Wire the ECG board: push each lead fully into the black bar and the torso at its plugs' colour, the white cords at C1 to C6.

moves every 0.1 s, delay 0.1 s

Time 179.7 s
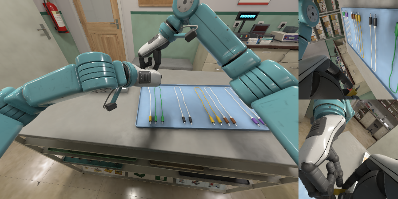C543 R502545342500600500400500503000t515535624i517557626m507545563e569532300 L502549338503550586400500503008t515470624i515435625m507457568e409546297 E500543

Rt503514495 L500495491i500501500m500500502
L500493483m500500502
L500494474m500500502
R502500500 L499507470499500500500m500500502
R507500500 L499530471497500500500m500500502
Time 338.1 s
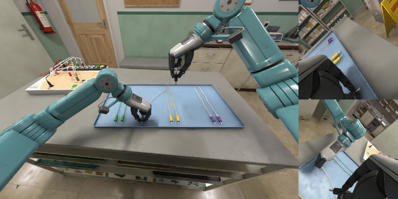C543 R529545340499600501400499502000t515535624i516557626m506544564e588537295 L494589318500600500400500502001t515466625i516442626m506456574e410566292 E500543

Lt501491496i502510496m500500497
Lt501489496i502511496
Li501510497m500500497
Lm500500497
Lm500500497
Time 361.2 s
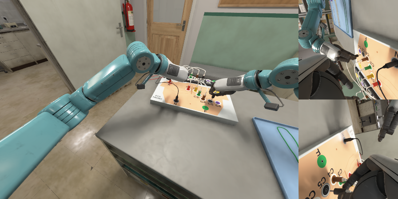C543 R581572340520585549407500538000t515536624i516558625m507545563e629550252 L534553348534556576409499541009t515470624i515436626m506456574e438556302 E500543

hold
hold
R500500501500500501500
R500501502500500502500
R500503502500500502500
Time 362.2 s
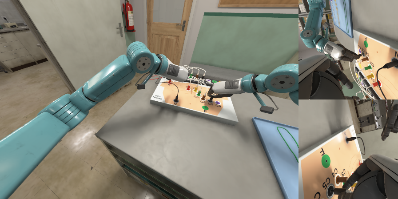C543 R581576341518585549407498538000t515536624i516558625m507545563e629551251 L535553348534556576409499541009t515470624i515436626m506456574e438556302 E500543

R501506500
hold
R500504500499500500500
hold
hold
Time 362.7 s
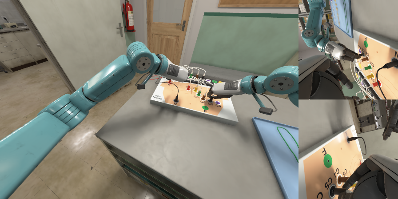C543 R581577341518585549407498538000t514537624i516558625m507545563e629552250 L535553348534556576409499541009t515470624i515436626m506456574e438556302 E500543

R500501501t503510497i502490497
R500499501499500500500t501503499i501496499
R500496502493500502500t500499500i500501500
R501492503487500504500t499499500
R501491504485500505500t499499500i499501500
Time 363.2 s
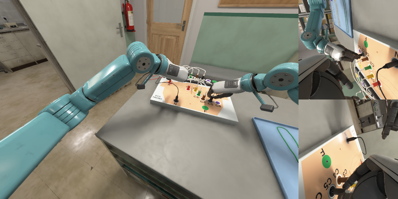C543 R581576341517588545408499538002t515535624i516559625m507545563e628552252 L535553348534556576409499541009t515470624i515436626m506456574e438556302 E500543

R500492503486500504500
R500496502491499502500
R500498501t500498500i500501500m500500502
R500500500499500500500m500499507
Rt501502500i500498500m499499511
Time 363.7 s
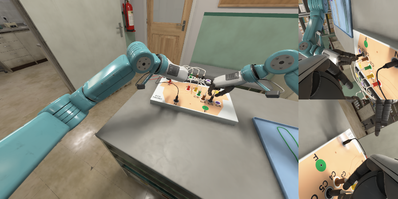C543 R581574342511595528407500537003t514534624i516560625m507545563e624552261 L535553348534556576409499541009t515470624i515436626m506456574e438556302 E500543

Rt501504500i501496500
Ri501495500
Rt500503500i500495500m500500502
Rt500503500i500495500
Rt500501500i500498499
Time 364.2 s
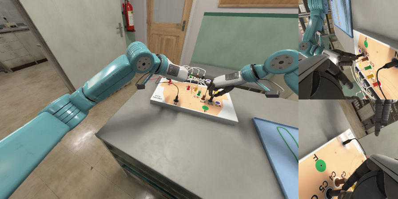C543 R581574342511595528407500537000t515537624i516557626m506544574e624552261 L535553348534556576409499541009t515470624i515436626m506456574e438556302 E500543

Rt501505498i501495497m500500498
Rt501509496i501492496m500500497
Rt501510497i501491497m500500497
R500502500t501508497m500500497
R501505499m500500497
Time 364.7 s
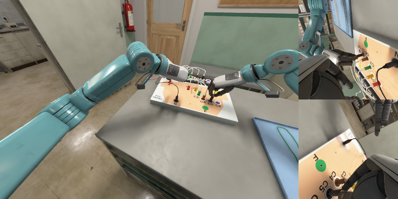C543 R581574342511595527407500537000t515538624i516555625m506544572e624552261 L535553348534556576409499541009t515470624i515436626m506456574e438556302 E500543

R501508499t501509498i502491497m500500497
R501511499m500500497
R502513499
R503514499t502509497i501491497m500500497
R502513500t502506498i500494498m500500497
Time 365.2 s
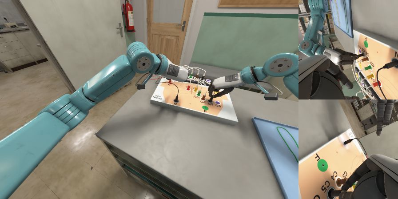C543 R581576341511595528407499538000t513538624i517555625m506544567e625553260 L535553348534556576409499541009t515470624i515436626m506456574e438556302 E500543

R501511501
R501511501m500500501
hold
R502511500
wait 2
R501508501
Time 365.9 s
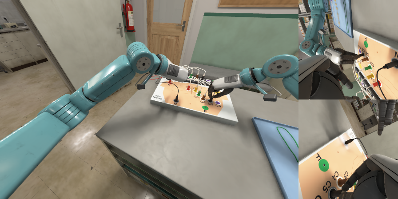C543 R581576341511595529407499537000t513537624i516555625m506544566e625553260 L535553348534556576409499541009t515470624i515436626m506456574e438556302 E500543

R501504501t502505499i501496499
R500501501t500502500i500499500
R500498501t500499500i500501500
R499495500t500499500
R499492499t500498500i500502500 L499500499499499500500
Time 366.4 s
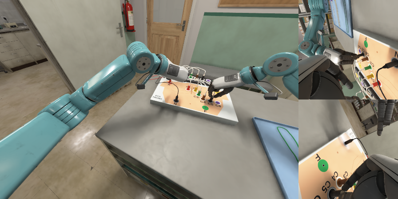C543 R581575341511595528407500537000t513536624i516555625m506544567e625553260 L534553348534556576409499541009t515470624i515436626m506456574e438556302 E500543

R499489498t500498500i500503500 L494499494495498500500
R499487498t500494500i499507500m500500501 L487498488491497502500
R499479497t501495500i499507500m500500502 L479497481485495503500
R498469497t502496500m500501504 L473496476480492504500
R497458497 L469496472477491504500
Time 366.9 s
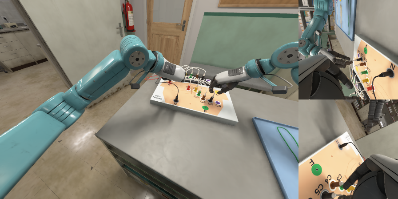C543 R580567340511595528407500538008t513530624i516562625m506544568e624551262 L527553342527569567406503535009t515470624i515436626m506456574e435554302 E500543

R493452497499499500500t501499500i499502500m500500502e492480518 L467497471476491505500i500501499
R478457492495495501500m500500502e487480523 L467496471475491505500t500499500i500501500
R461468485491491501500 L467496471474490505500
R450479481489488501500m500500502 L466497471474490505500
R447487479489487502500 L466497471475491505500i500501500
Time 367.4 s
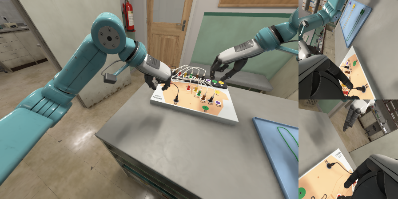C543 R568546335508598520404502529010t515529624i515565625m507545572e619541272 L509551325511593534401505516008t515470624i516437626m506456574e427550302 E500543

R448491479489487502500 L470497474478492505500
R450492481489488502500m500499501 L475498478481493504500
R457493484490490502500 L482499484486495503500
R466495487492492502500m500499501 L488500491491497502500
R477496491495494501500 L494500495495499501500
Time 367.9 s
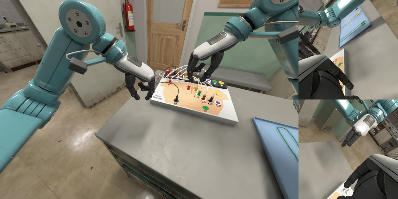C543 R542541325502600502400502507010t515529624i515565625m507543574e605538286 L495551313501600503400501503007t515470624i516438626m506456574e420549301 E500543

R486498494497496501500
R493500497 L500500500
hold
hold
hold
hold
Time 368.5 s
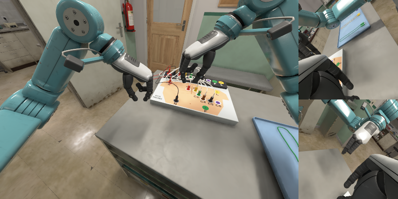C543 R536540323501600499400501503010t515529624i515565625m507543574e600538289 L494551312500600500400500503007t515470624i516438626m506456574e419549300 E500543

B499497499
B497493498
B496488497
B494482496
B492477495
B490473493
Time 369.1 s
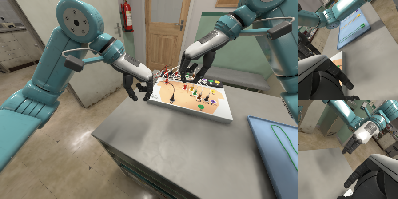C543 R536540323501600499400501503010t515529624i515565625m507543574e600538289 L494551312501600500400501503007t515470624i516438626m506456574e419549300 E500543

B489469492
B487464491
R501500500 B486460490
B484456489
B483452488
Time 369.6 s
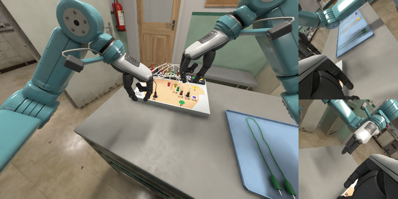C543 R536541323501600499400501503010t515529624i515565625m507543574e600538289 L494551312501600500400501503007t515470624i516438626m506456574e419549300 E500543

B482449487
B480446486
B479443486
B478441485
B478438484
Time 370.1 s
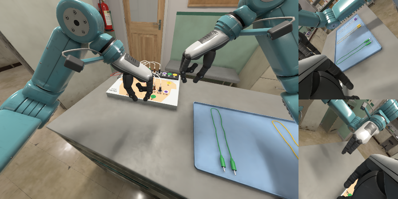C543 R537540323501600499400501503010t515529624i515565625m507543574e600538289 L494551312501600500400501503007t515470624i516438626m506456574e419549300 E500543

B477436484
B476435484
B476434483
B476433483
B475432483
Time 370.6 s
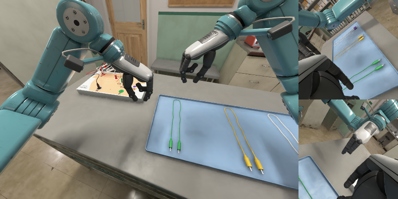C543 R537540323500600499400501503010t515529624i515565625m507543574e600538289 L494551312501600500400501503007t515470624i516438626m506456574e419549300 E500543

B475432483
B475432483
B476433483
B476434483
B476436484
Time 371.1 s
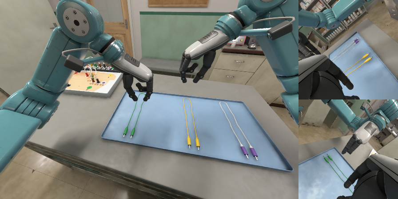C543 R536540323500600499400500503010t515529624i515565625m507543574e600538289 L494551312500600500400500503007t515470624i516438626m506456574e419549300 E500543

B477438484
B478439485
B479441485
B480445486
B481448487
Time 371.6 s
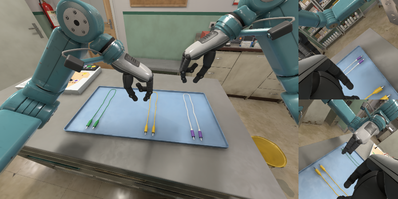C543 R536541323500600499400500503010t515529624i515565625m507543574e600538289 L494551312500600500400500503007t515470624i516438626m506456574e419549300 E500543

B483451488
B484454488
B485458489
B486463491
B488467492
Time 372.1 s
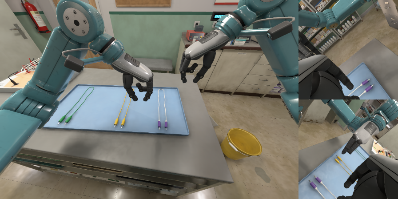C543 R536541323500600499400500503010t515529624i515565625m507543574e600538289 L494551312500600500400500503007t515470624i516438626m506456574e419549300 E500543

B490471493
B492476494
B493481495
B495486496
B497491498
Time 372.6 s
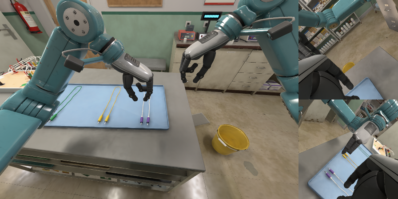C543 R536540323500600499400500503010t515529624i515565625m507543574e600538289 L494551312500600500400500503007t515470624i516438626m506456574e419549300 E500543

B499496499
hold
hold
hold
hold
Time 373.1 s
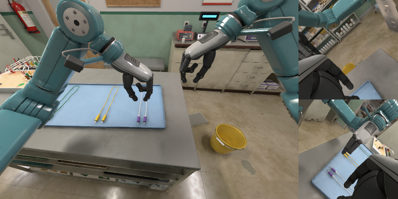C543 R537540323500600499400500503010t515529624i515565625m507543574e600538289 L494551312500600500400500503007t515470624i516438626m506456574e419549300 E500543

L501509503500501500500
L502519506500502500500
L503530510500503500500
L503537513500505500500
L503540514500505500500
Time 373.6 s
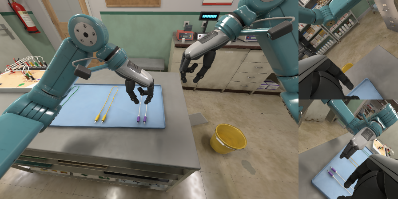C543 R537540323500600499400500503010t515529624i515565625m507543574e600538289 L495558314500600500400501505007t515470624i516438626m506456574e419553299 E500543

L504537513500504500500
L503528509501503501500
L502519506501503500500
L501509503
L500503501500500500500
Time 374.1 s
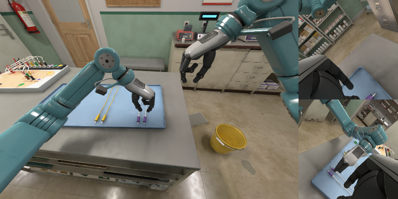C543 R536540323500600499400501503010t515529624i515565625m507543574e600538289 L497575320500600500401500513007t515470624i516438626m506456574e420562297 E500543

hold
L500500500
hold
L500504499
L500512496
L500519494
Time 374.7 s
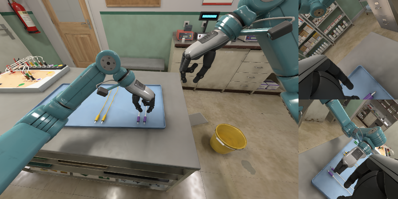C543 R536540323500600499400500503010t515529624i515565625m507543574e600538289 L497576320500600500401500513007t515470624i516438626m506456574e420563297 E500543

L499523494
L499522495
L500519497
L500514499
L500508500
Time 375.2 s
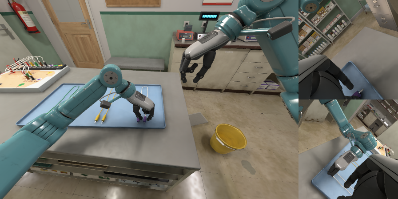C543 R537540323500600499400500503010t515529624i515565625m507543574e600538289 L497587318500600500401500513007t515470624i516438626m506456574e417569293 E500543

L500504500
hold
hold
Lt500496500i500506500
hold
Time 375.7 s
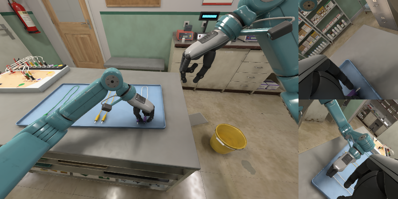C543 R537540323500600499400500503010t515529624i515565625m507543574e600538289 L497589318500600500401500513007t515469624i516438626m506456574e417570292 E500543

Lt500496500i501507500
Lt500496500i501507499
Lt500498499i501505498
Lt501494498i501507497m500500498
Lt501489496i502510496m500500497
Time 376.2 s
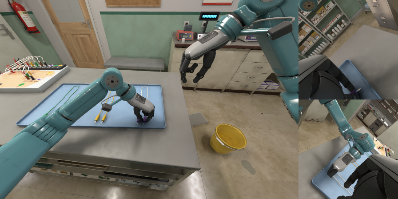C543 R537540323500600499400500503010t515529624i515565625m507543574e600538289 L497589318500600500401500513002t515467625i516444626m506456574e417570292 E500543

Lm500500497
Lm500500497
Lm500500497
Lm500500497
Lm500500497
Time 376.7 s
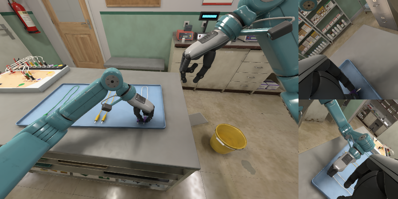C543 R537540323500600499400500503010t515529624i515565625m507543574e600538289 L497589318500600500401500513000t515466624i517444625m506456569e417570292 E500543

hold
Lm500500497
L500497500
L500491500t502490497m500500497
L500483500
L500477500
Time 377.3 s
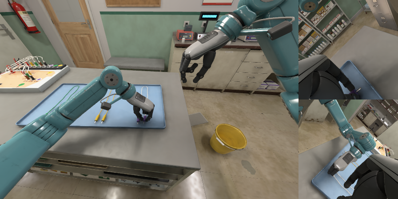C543 R537540323500600499400500503010t515529624i515565625m507543574e600538289 L497586318500600500401500513001t515466624i517444625m506456564e417569293 E500543

L501470503506499500500m500499498
R499500501 L503467507513499499500
R493499504 L505468511520498499500
R485498507 L506473514525498499500
R476497512501500500500 L505475515527498499500
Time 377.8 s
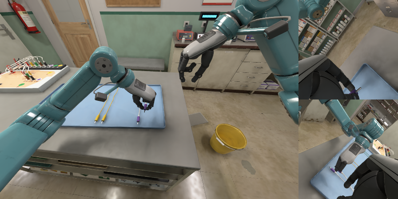C543 R535540324500600499400500503010t515529624i515565625m507543574e599538290 L498572321501598517401499511001t516466624i517444625m506455562e418562297 E500543

R470495516502500500500 L505476516528498498500
R467495518 L506477516529498498500
R466495518502500500500 L506478516528498498500
R466495518 L505479514526498498500
R467495518502501501500 L505482513523498499500
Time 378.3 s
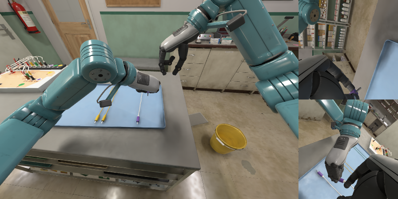C543 R520538332501600500400501502010t515529624i515565625m507543574e585533297 L501559331503577563400499506001t516466624i517444625m506455562e417557298 E500543

R469496517502501501500 L504486511519498499500
R473496514 L504488509515499499500
R480497510502500500500 L502492506511499499500
R487498507 L501495504507499500500
R494499504 L501498502504500500500
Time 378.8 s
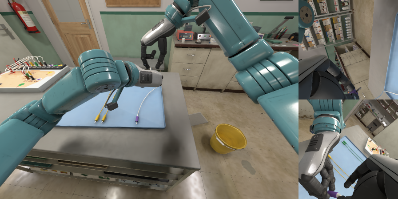C543 R505536341500600503400500503010t515529624i515565625m507543574e570527300 L503550338502552585400500503001t516466624i517444625m506455562e417558297 E500543

hold
L500500500
hold
hold
hold
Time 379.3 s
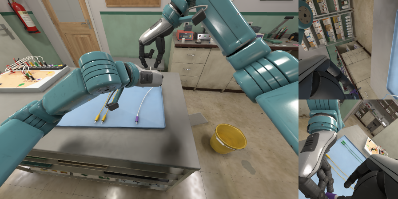C543 R504536342500600504400500503010t515529624i515565625m507543574e568527300 L504549338503550587400500503001t516466624i517444625m506455562e416558297 E500543

hold
hold
R500506501498501501500
R500512501497501502500
R500516502496501503500
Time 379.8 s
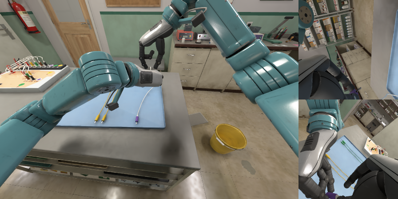C543 R504537342499600502400499504010t515529624i515565625m507543574e569527300 L504549338503550587400500503001t516466624i517444625m506455562e417558297 E500543

R500517502497501503500
R500515501498501502500
R500512500
R499508500
R499505500
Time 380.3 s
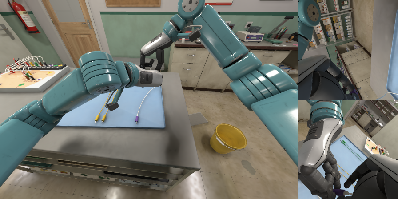C543 R504545342496600498400496505010t515529624i515565625m507543574e571534300 L504549338503550586400500503001t516466624i517444625m506455562e416558297 E500543

hold
Lt503489497i501509497
Rt500503500i500498500
Rt500505500i500496500
hold
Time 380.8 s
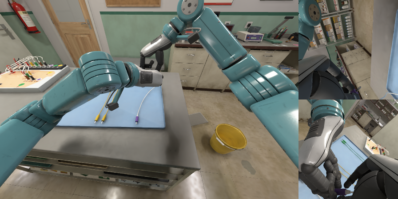C543 R504546342496600498400496505008t515531624i515564625m507543574e571535300 L504549338503550586400500503001t517465624i516444626m506455562e416558297 E500543

Rt500504500i500496500
Rt500504500i500496500
Rt500504500i500496500 Lt500491497
Rt500502500i500501500
Rt501505498i501494498
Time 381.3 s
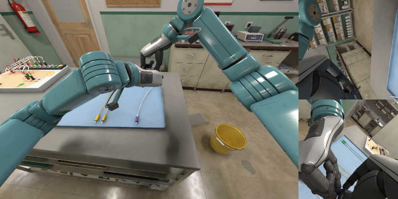C543 R504546342496600498400496505001t515536625i515560626m507543574e571535300 L504550338503550586400500503001t517465624i516444626m506455562e416558297 E500543

Rt501510496i502488496m500500497
Rt502515494i503484494
Rm500500497
Rm500500497
Rt501514495i502486495m500500497
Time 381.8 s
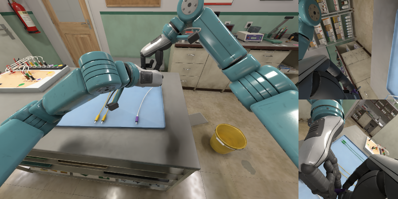C543 R504546342496600498400496505000t515537624i516558625m507543571e571535300 L504549338503550586400500503001t517465624i516444626m506455562e416558297 E500543

Rm500500497
Rm500500497
hold
Rm500500497
hold
Lt500495499i500505499
Rm500501498 Lt501500500i500501500
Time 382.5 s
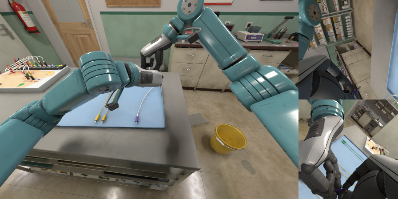C543 R504546342496600498400496505000t515537624i516559625m507544565e571535300 L504549338503550586400500503001t517465624i516443626m506455562e417558297 E500543

Lt500501500i500499500
Lt500502500i500499500
Lt500502500i500498500
Lt500503500i500497500
Lt500503500i500496499
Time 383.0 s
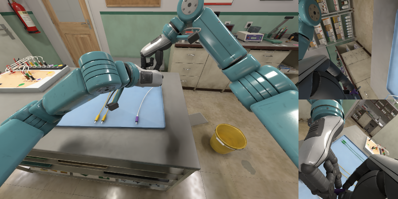C543 R504546342496600498400496505000t515537624i516559625m507545563e571535300 L504549338503550587400500503005t517468624i516441626m506455562e417558297 E500543

Lt500501500i500495499m500500502
Lt499500500i499497500m500500504
Lt499500500i499498500m500501508
L500498497m500501505
L500495491m500503505
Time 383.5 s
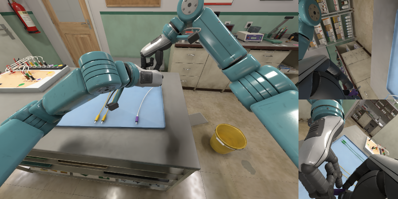C543 R504546342496600498400496505000t515537624i516559625m507545563e571535300 L504549338502550586400500503008t516470624i515436625m506456568e416558297 E500543

L498493482m500501504
L495494474
R503500500 L486505470
R508500500e508499499 L474525472499500500500m500499502
R516500499e515500498 L470537478492500500500
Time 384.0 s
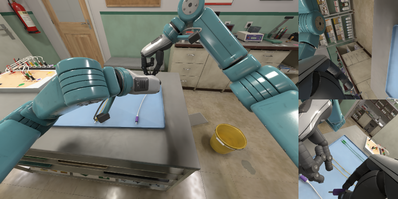C543 R504546342496600498400496505000t515537624i516559625m507545563e571535300 L499550326503550587400500503008t516470624i515436625m506457573e414558297 E500543

R524500499 L475536486482500500500
R533500499 L485528493475500501500i500501500
R538500499t503514495 L493520499471500501500
R539500498 L498514503470501500500
R536500498 L500512504470501500500
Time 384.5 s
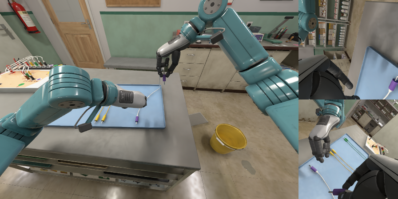C543 R520545341496600499400496505000t515537624i516558625m507545563e582536298 L489566320502579562400500504008t516470624i515436625m506457574e403563290 E500543

R529500499 L500512504471500501500
R519500500 L500513504471500501500
R511500500 L500512504474500500500
L500510504478501500500
L500508503483501500500
